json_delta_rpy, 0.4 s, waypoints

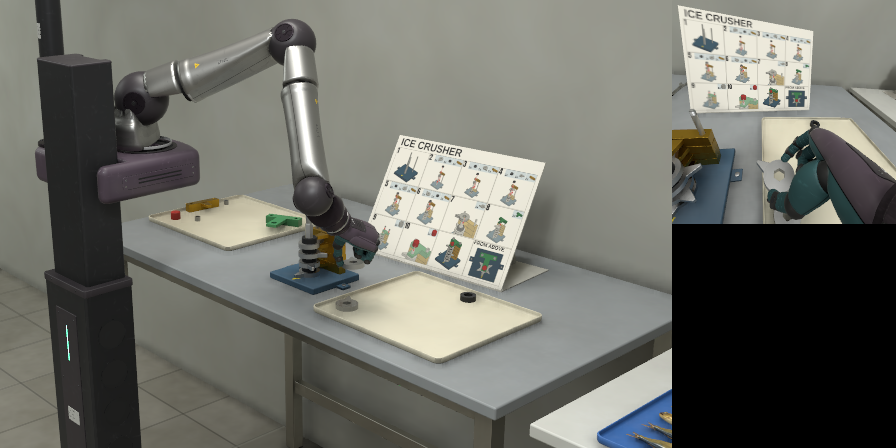R 296 -413 97, 22 39 -89, 88 -47 1, 27, tips 15 17 124, 15 73 125, 7 45 62, -10 42 56, -22 42 51. Base. Camera -1142 -1862 813, 66 69 -30, 72 -69 0

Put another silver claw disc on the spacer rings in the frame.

{"arm": {"position": {"x": 16.2, "y": 136.4, "z": 100.4}, "rotation": {"roll": 0.7, "pitch": 0.6, "yaw": 5.8}, "grip": 0.13, "thumb": {"thumb_x": 1.6, "thumb_y": 16.8, "thumb_z": -2.9}, "index": {"index_x": 2.4, "index_y": -15.4, "index_z": -3.1}, "middle": {"middle_x": 0.0, "middle_y": 0.0, "middle_z": -0.1}, "ring": {"ring_x": 0.2, "ring_y": -0.1, "ring_z": 0.1}, "little": {"little_x": 0.5, "little_y": -0.4, "little_z": 0.2}}, "base": {"forward": -0.1, "left": -0.1, "turn_left": 0.0}}
